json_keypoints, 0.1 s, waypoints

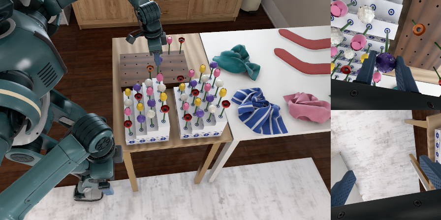R 314 -363 318, 0 0 -100, 0 100 0, 110. L 489 96 270, 14 0 -99, -1 100 -1, 32. Base. Camera 418 -599 945, 9 55 -83, 99 -11 3
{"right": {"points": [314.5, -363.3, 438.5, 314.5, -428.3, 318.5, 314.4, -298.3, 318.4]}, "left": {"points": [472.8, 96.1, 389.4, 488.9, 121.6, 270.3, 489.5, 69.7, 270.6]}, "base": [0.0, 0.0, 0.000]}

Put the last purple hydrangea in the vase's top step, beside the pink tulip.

{"right": {"points": [314.5, -363.3, 438.5, 314.6, -428.3, 318.5, 314.5, -298.3, 318.5]}, "left": {"points": [473.6, 96.1, 387.3, 489.7, 117.6, 268.4, 490.4, 74.4, 268.5]}, "base": [0.1, -0.3, 0.000]}
